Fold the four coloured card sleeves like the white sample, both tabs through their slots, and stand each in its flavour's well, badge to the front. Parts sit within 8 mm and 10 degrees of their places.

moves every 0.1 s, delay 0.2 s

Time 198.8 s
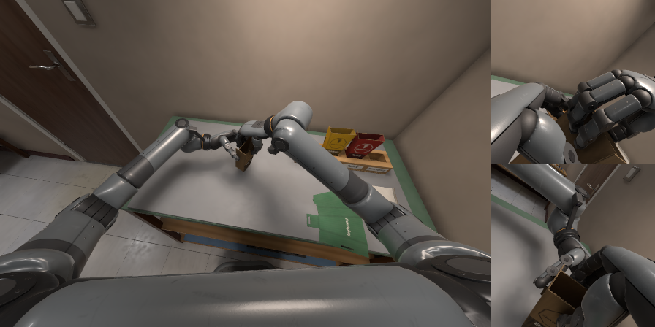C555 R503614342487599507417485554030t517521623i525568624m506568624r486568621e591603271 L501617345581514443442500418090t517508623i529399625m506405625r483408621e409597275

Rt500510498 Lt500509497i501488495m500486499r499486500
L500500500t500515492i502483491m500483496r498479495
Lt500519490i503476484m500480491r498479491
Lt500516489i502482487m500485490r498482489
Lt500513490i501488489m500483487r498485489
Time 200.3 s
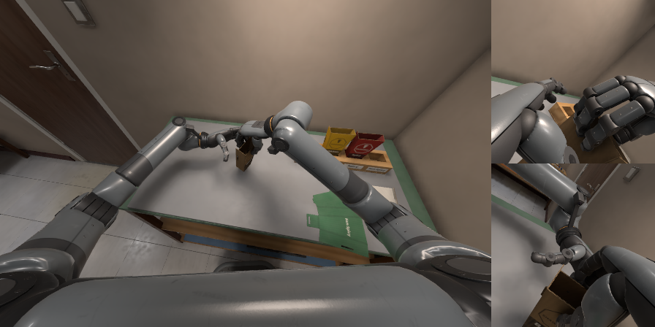C555 R503613342487599507417485555030t517521623i525567624m506568624r486567621e591603271 L497617348581514443442500418096t516537607i532370606m506369608r479369604e409596275

R530482492500504500500 L466507493518506512500e481488494
R541482495499511500500 L470512479524507516500e473490483
R550485502499521499500 L474514471526508517500
R555490509499528499500e514501477 L477516467527508517500
R556495514499533499500 L478516467527508518500
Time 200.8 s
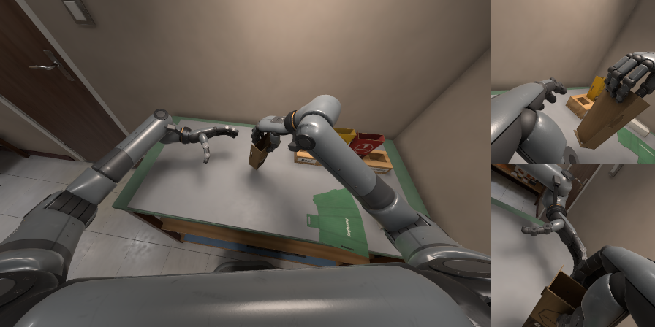C555 R519606339488599508425485565030t517521623i525567624m506568624r486567621e599602265 L479621346571545445435511425096t516537607i532370606m506369608r479369604e401590274

R555497517499535499500 L478517468526509518500
R555497518499535499500 L478518467526509518500
R555497518499535499500 L478518467526508518500
R554497517500534498500 L479517468526508517500
R547500517503530498500 L482516470523507515500e481475467
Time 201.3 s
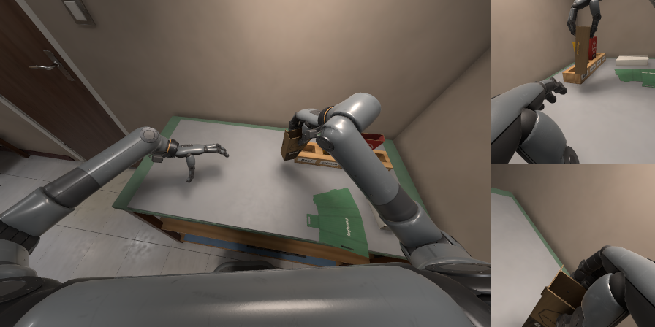C555 R549603347495599511475488596030t517521623i525567624m506568624r486567621e604602255 L466631329541586471419520444096t516537607i532370606m506369608r479369604e385583257

R537504517509523498500t499510499m500498500r500499500 L484515474519506513500
R523507515512514498500 L488511480515505510500
R510507511512507498500 L492508486511504507500
R503505506508502498500 L495505492506502504500
R500503503504500499500 L498502497502501502500
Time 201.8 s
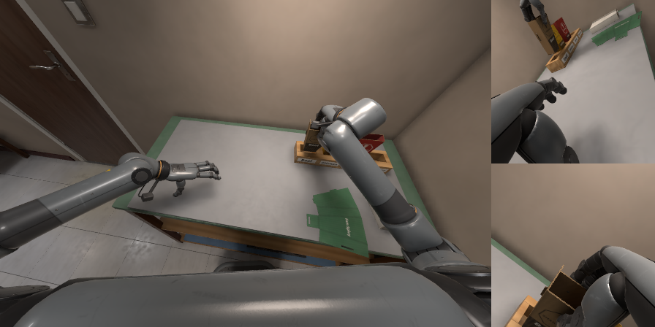C555 R569604356504597524516476596030t516521624i525567624m506568625r486568621e604604252 L457639316517598503409517461096t516537607i532370606m506369608r479369604e376572240

hold
hold
R500501500 L500500500
R498506499501499499500
R497512498502498499500
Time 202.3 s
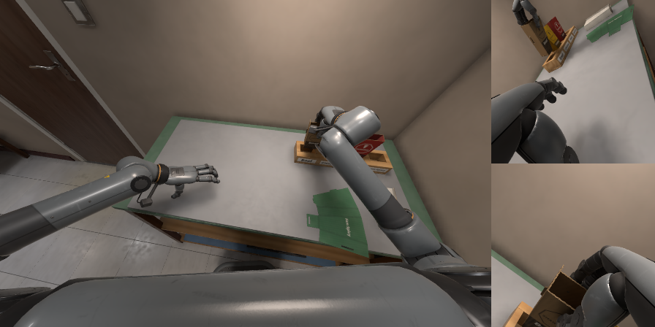C555 R569605357506596529516470594030t516521624i525567624m506568625r486568621e603605249 L456640315514599506408516463096t516537607i532370606m506369608r479369604e375570238

R498515496503499499500
R499515494503500499500
R498511493
R499505495
R500502503496500501500
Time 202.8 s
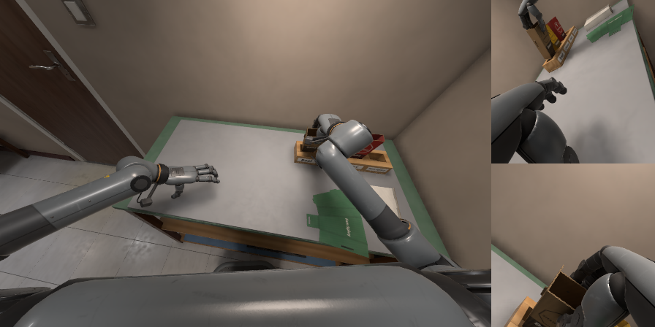C555 R569612355507594533514467593030t516521624i525567624m506568625r486568621e602607244 L456640315515599506408516463096t516537607i532370606m506369608r479369604e375570238

R502503511491500502500
R503505519487500502500t501511498
R503507522484499502500
R503507522484499502500
R503507519487500502500
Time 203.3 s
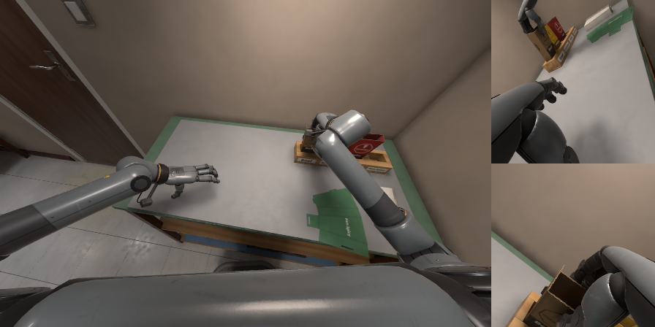C555 R569614360505598519515480597030t516521624i525567624m506568625r486568621e602606250 L456640315515599506408516463096t516537607i532370606m506369608r479369604e375570238

R502506512491500502500
R501505506496500501500
hold
hold
hold
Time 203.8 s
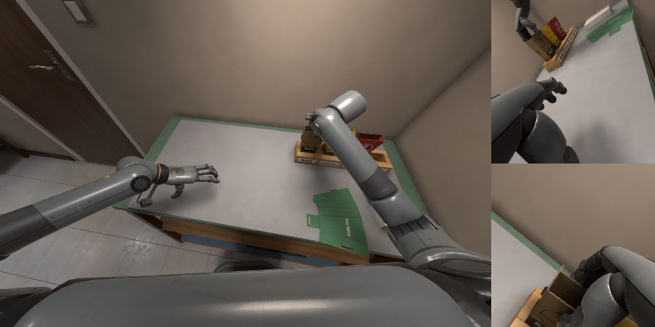C555 R570618366502600502515498599030t517521624i525567625m506568625r486568621e600602264 L456640315515599506408516463096t516537607i532370606m506369608r479369604e375570238

hold
Rt501505499i500497499m500499499r500499500
Rt500499500i500499500m500499500r500499500
Ri500501500m500501500r500501500
Rt500499500i500502500m500502500r500502500
Rt500499500i500503500m500503500r500503500
Rt500498500i500503500m500503500r500503500
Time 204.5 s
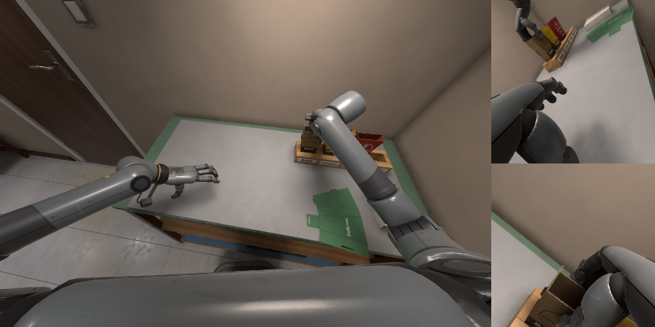C555 R570618366502600502515498599033t517519624i525568625m506569625r485569621e600602263 L456640315515599506408516463096t516537607i532370606m506369608r479369604e375570238

Rt500493500i501509500m500509500r499510500
Rt500489500i501514500m500514500r499514500
Rt500490500i501513500m500513500
Rr499507499
hold
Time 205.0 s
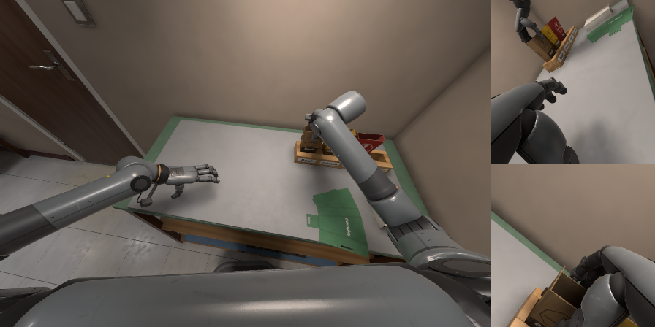C555 R570618366502600502515498599054t517511624i527581625m506582625r484582622e600602263 L456640315515599506408516463096t516537607i532370606m506369608r479369604e375570238

hold
hold
R500499500t500501500
R500494500
R500487500
R500477499
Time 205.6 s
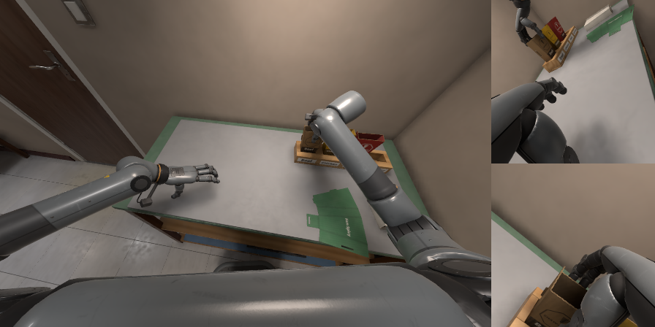C555 R570617366502600502515498599062t517507624i527586625m506586625r484586621e600602263 L456640315515599506408516463096t516537607i532370606m506369608r479369604e375570238

R500467498500498500500
R501466489499491500500
R504475475499480500500
R506486464499472500500
R506494460499467500500
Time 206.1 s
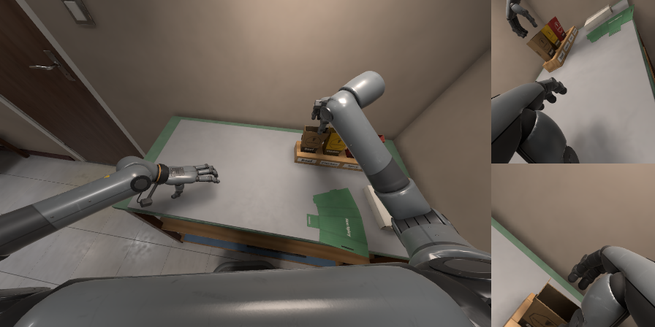C555 R571603363501600502505498600062t517508624i527586625m506586625r484586621e602598266 L456640315515599506408516463096t516537607i532370606m506369608r479369604e375570238

R501504460498466500500
R494514461498466500500
R486525462499467500500
R478535463499467500500
R472543463499467500500
